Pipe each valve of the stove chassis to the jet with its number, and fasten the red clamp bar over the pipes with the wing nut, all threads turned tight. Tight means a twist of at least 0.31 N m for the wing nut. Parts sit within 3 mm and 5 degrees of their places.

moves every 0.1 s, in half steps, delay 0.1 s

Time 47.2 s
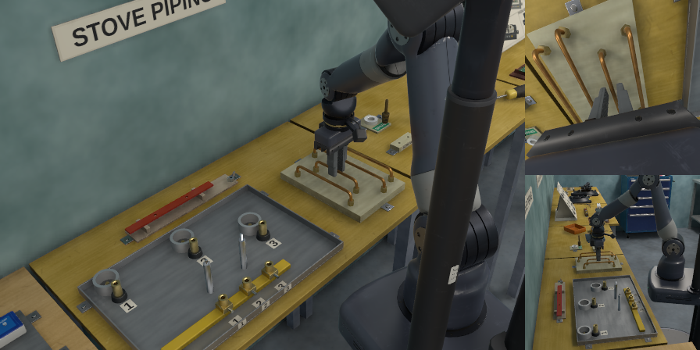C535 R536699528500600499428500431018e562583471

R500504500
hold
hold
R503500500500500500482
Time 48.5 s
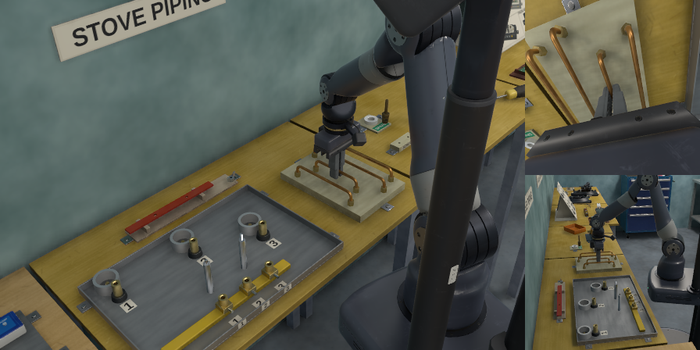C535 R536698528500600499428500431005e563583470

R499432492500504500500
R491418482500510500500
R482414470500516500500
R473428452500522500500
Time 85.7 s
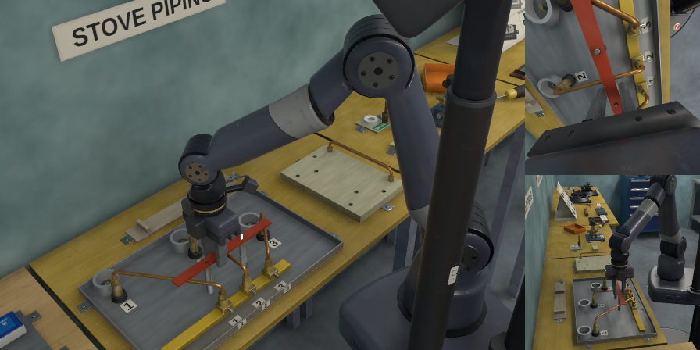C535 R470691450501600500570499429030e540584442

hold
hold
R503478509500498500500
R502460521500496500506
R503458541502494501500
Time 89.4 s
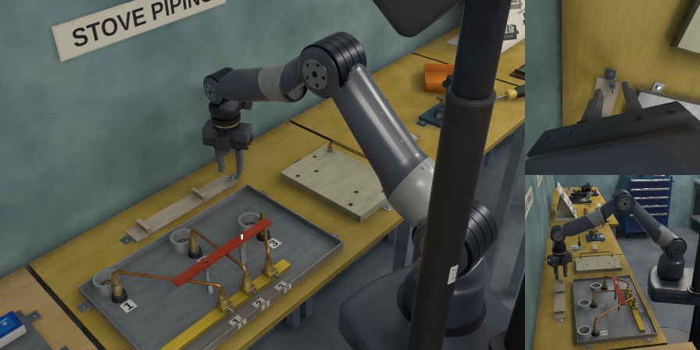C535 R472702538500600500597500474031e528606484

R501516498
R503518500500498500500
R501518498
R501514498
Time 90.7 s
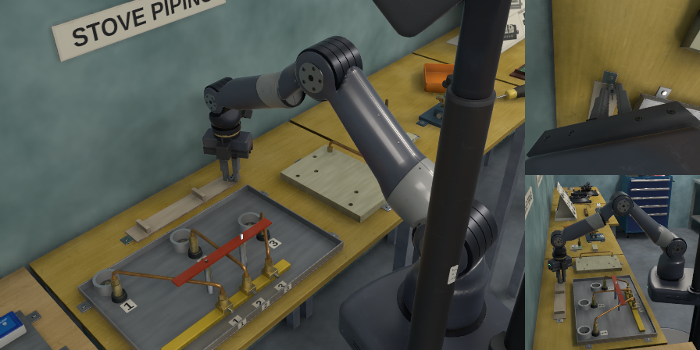C535 R472708538500600500597500475014e526609486

hold
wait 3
R502474497500498500500
R503446492500494500500
R504426483500486500500
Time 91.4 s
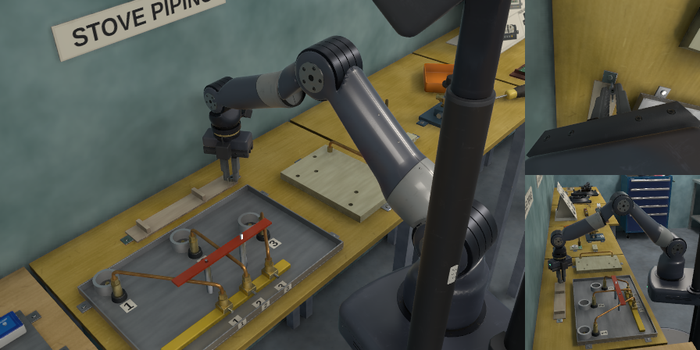C535 R472704538500600500597500476013e528606484

R507418476500478500500
R507412466500470500500
R509412455500462500500
R510424444500458500500
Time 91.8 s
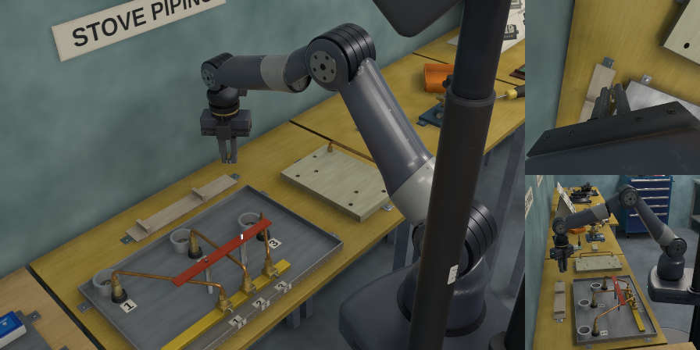C535 R473689533500600500600500491013e532600479

R512440433500458500500
R513460421498458499500
R516476411498456499500
R516490404500456500500
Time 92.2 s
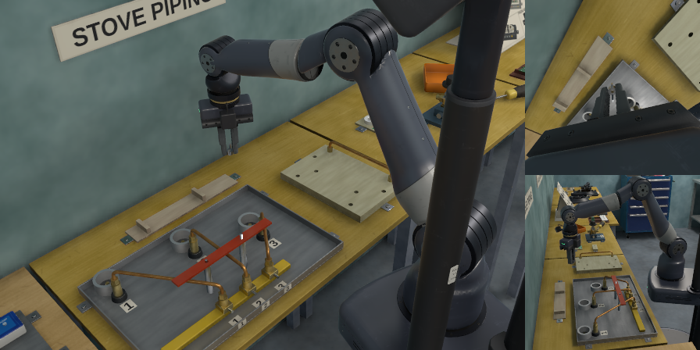C535 R475675519500600500597500523013e538590468

R515496401500456500500
R517498399498456499500
R515500401497458500500
R517500399499458502500
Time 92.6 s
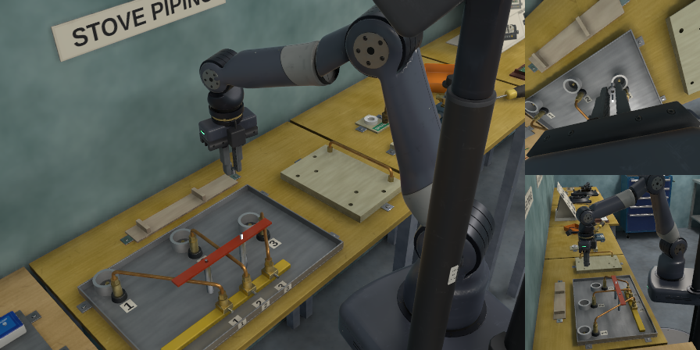C535 R478674494501600500582499557013e547582454

R515498401500456500500
R516498404498458499500
R514500410498462499500
R513500426500468500500
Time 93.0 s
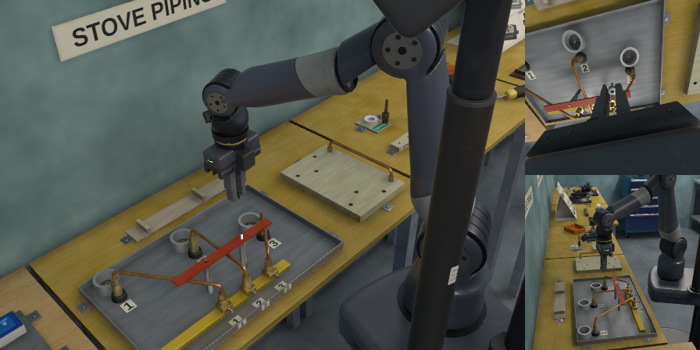C535 R480674475500600500562499578013e552579447

R511498446499476502500
R506498470497486500500
R503500485498494499500
hold
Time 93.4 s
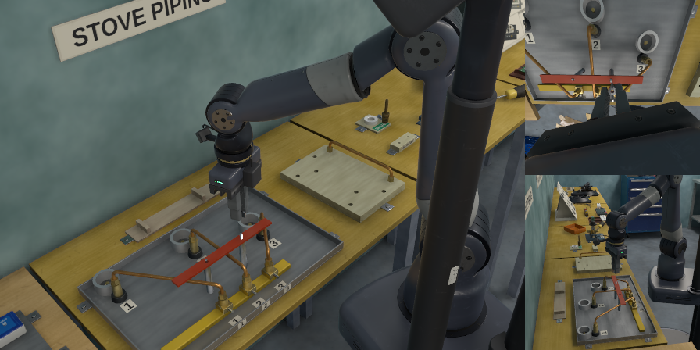C535 R482674463500600500546500589013e556578443

hold
R502498501
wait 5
R502500501
hold
hold
hold
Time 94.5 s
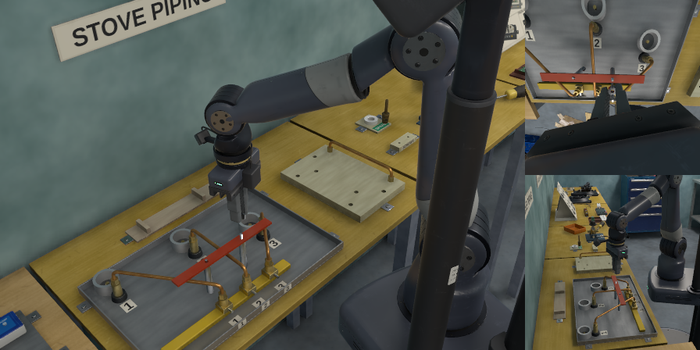C535 R482674462501600500546500589013e556578443

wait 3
R503506502
R503514502
R503524500
R503530500
R503530500
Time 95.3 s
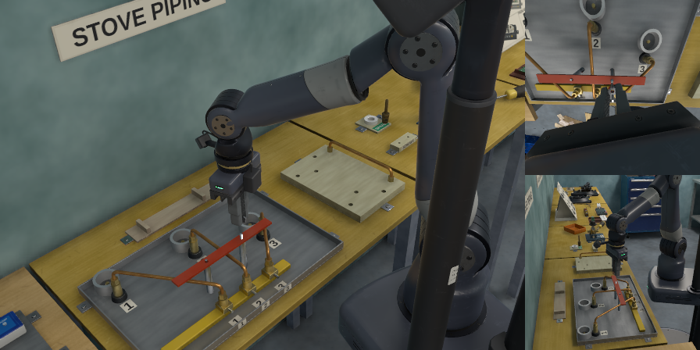C535 R482677462501600500546500589013e555578443

R503526500
R502522501
R502518501
R502514501
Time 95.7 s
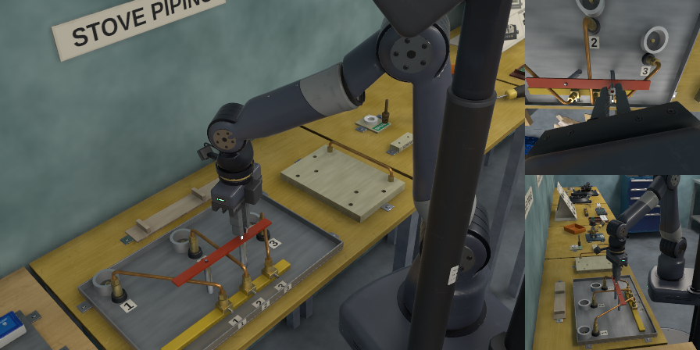C535 R482684462501600500546500589013e552579444

R503512500
R503508500
R503504500
hold
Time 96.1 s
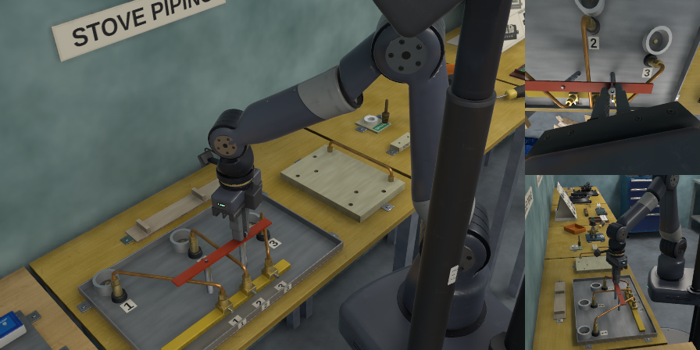C535 R482686462500600500546500589013e551579444

hold
R503504500500532500500
R503504500500566500500
R503504500500588500500
R503504500500602500500
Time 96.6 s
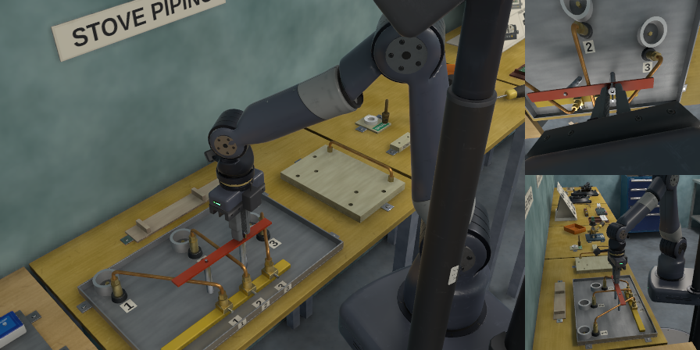C535 R482686462500600500571500570013e551579444

R503504500499610502500
R503504500499610502500
R501504498500610500500
R500504500500610500500
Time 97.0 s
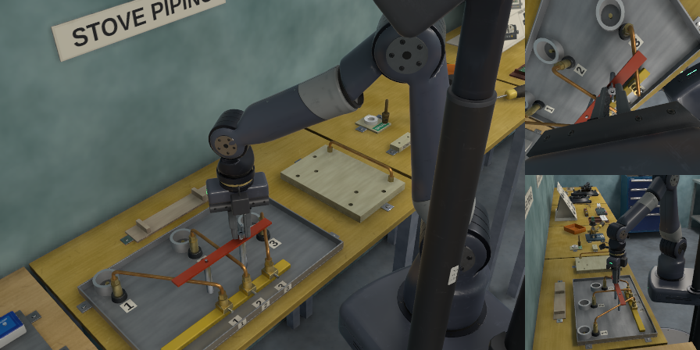C535 R482686462500600500600500507013e551579444

R500504500499610502500
R500504500499608502500
R500504500499610502500
R502504501499610502500
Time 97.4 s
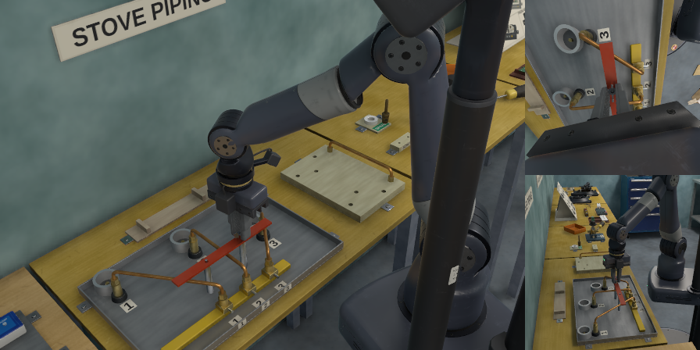C535 R482686462500600500574500432013e550580444

R502502501499610502500
R502502501499610502500
R502502501499612502500
R502502501499610502500
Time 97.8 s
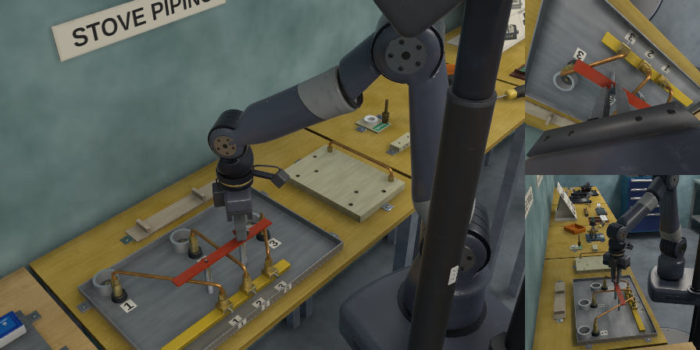C535 R482686462500600500490500400013e551580444

R502502501500610500500
R502502501500610500500
R502502501499610502500
R502502501499610502500
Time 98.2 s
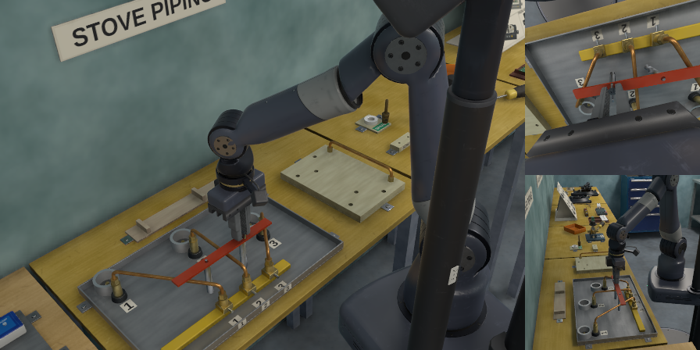C535 R482686462500600500427500431013e550580444

R502502501499610502500
R503502502499610502500
R503502502499610502500
R503502502499610502500
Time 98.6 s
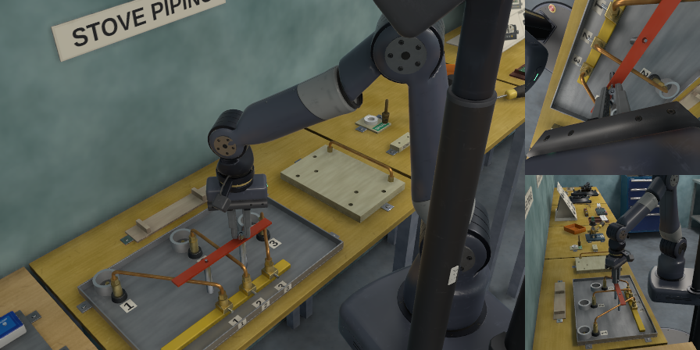C535 R482686462500600500400500507013e550580444

R503502502500610500500
R503502502500610500500
R503502502500610500500
R503502500500608500500
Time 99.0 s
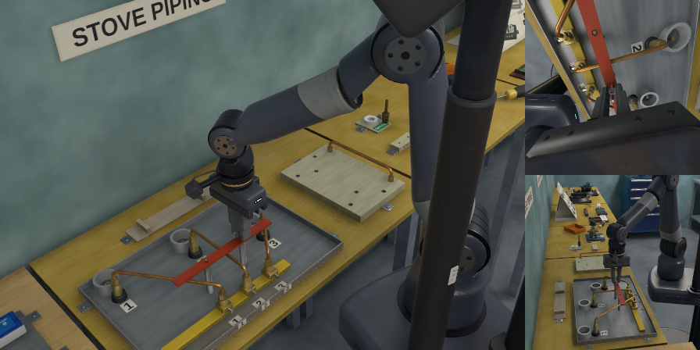C535 R482686462500600500445500583013e550580444

R503502500500596500500
R503502500500580500500
R504502501500548500500
hold
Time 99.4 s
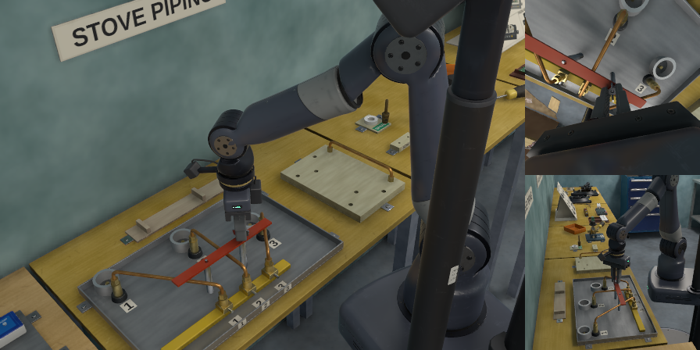C535 R482686462500600500502500600013e550580444

hold
hold
R503500502500500500526
R503498502500496500500
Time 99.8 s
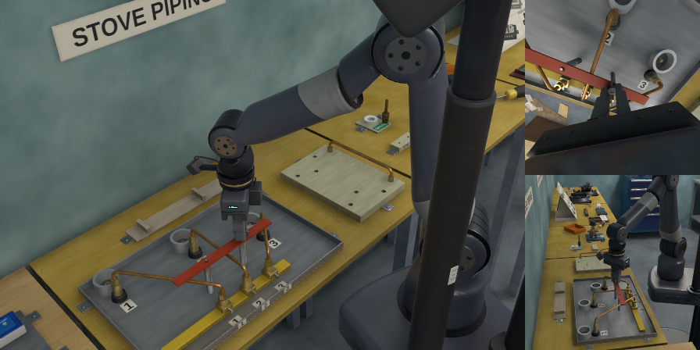C535 R482686462500600500509500600013e551580444

R502498501500468500500
R503498500502436501500
R503500500502412501500
R502498501500400500500
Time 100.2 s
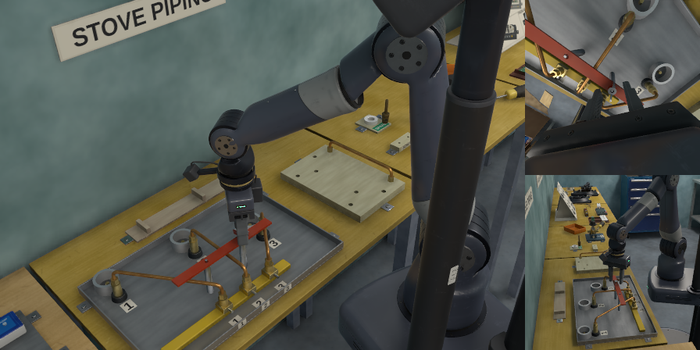C535 R483686462500600500476500597039e551579444

R500498503500392500500
R502498501500390500500
R502500501501392498500
R500500500501390498500
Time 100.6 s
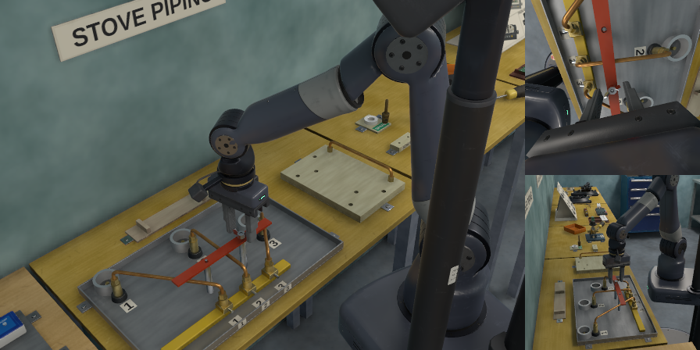C535 R482686463500600500409500541039e551579444

R500500500500392500500
R503498500500392500500
R503498500500390500500
R502498501500390500500
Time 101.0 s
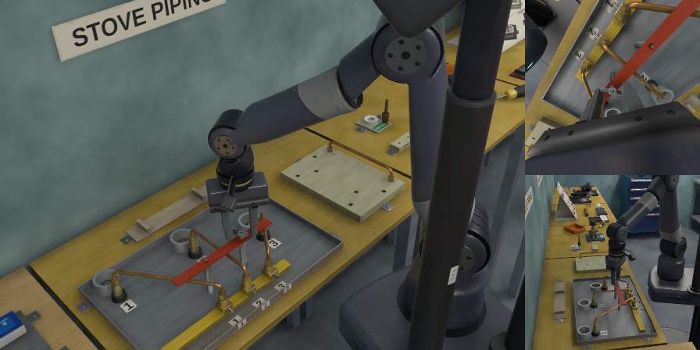C535 R482686462500600500404500471039e551580444

R502500501500390500500
R503500500500390500500
R503500500500390500500
R500498500503390500500
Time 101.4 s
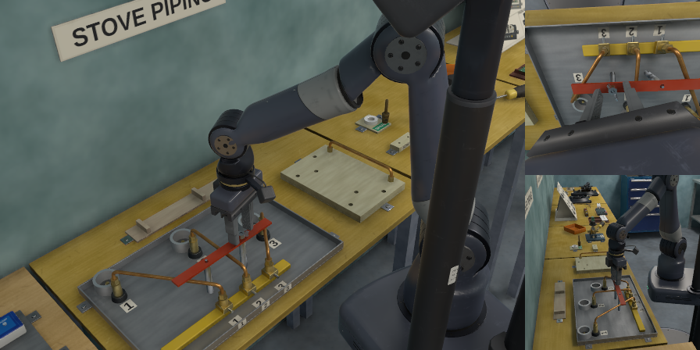C535 R482686462500600500457500410039e551580444

R502498501503390500500
R503498500500390500500
R503500500500390500500
R503500500500392500500
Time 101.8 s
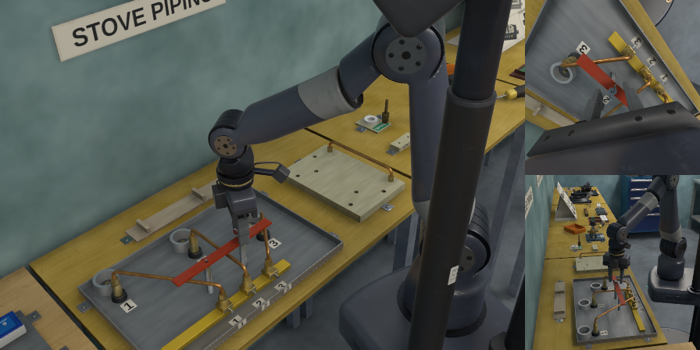C535 R482686462500600500547500411039e551579444

R502500501501390498500
R502498501501392498500
R503498500500392500500
R503498500500390500500
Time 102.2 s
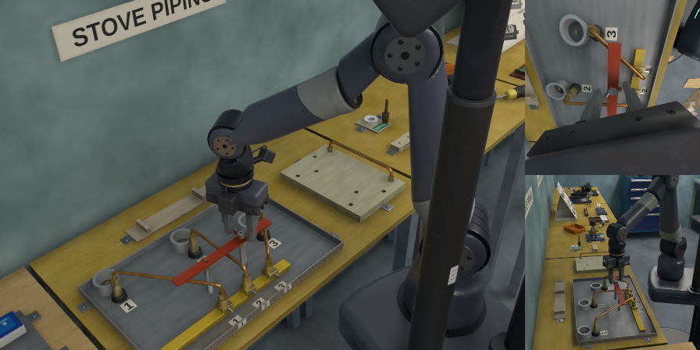C535 R482686462500600500597500474039e551580444

R502500501500390500500
R502500501500392500500
R502498501500390500500
R502498501502392501500
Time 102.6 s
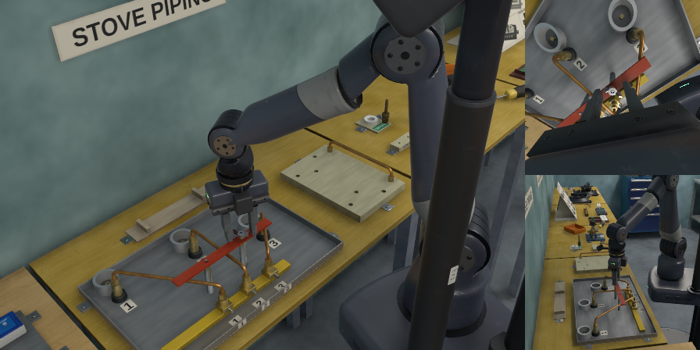C535 R482686462500600500589500545039e550580444

R502500501502406501500
R503500500500424500500
R503498500500454500500
hold
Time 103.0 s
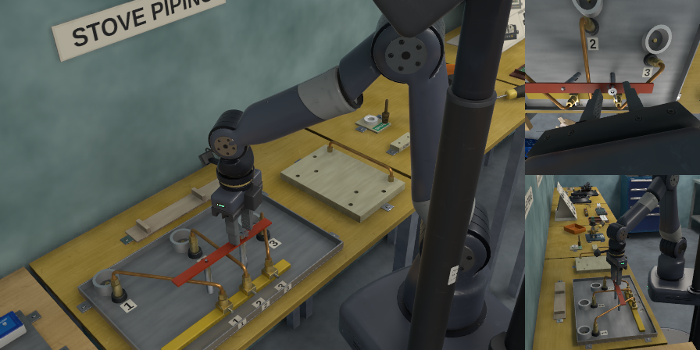C535 R482686462500600500543500591039e551579444

hold
R502500501500500500460
hold
hold
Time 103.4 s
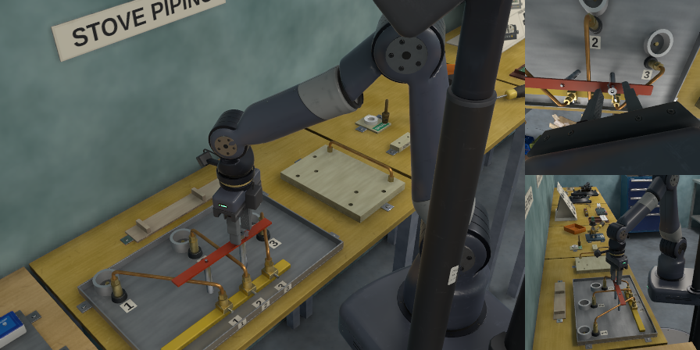C535 R482686462500600500542500591028e551579444

hold
hold
hold
hold
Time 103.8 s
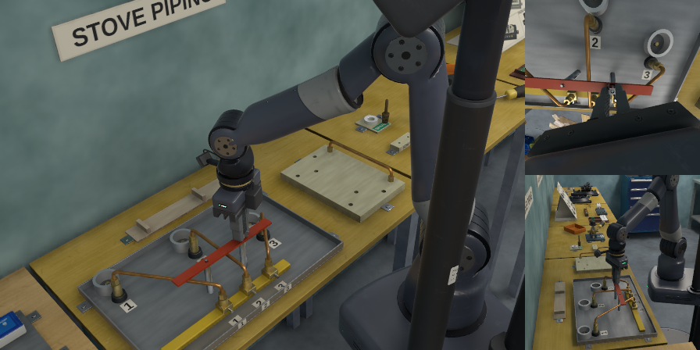C535 R482686462500600500542500591013e551580444

hold
R502498501500532500500
R502498501500568500500
R502498501500590500500
R502498501500602500500
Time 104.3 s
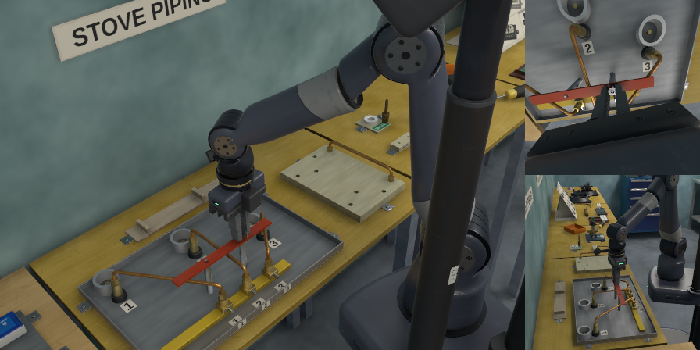C535 R482686462500600500569500572013e551580444

R502498501499608502500
R500498500499608502500
R500498500500610500500
R500498500500610500500
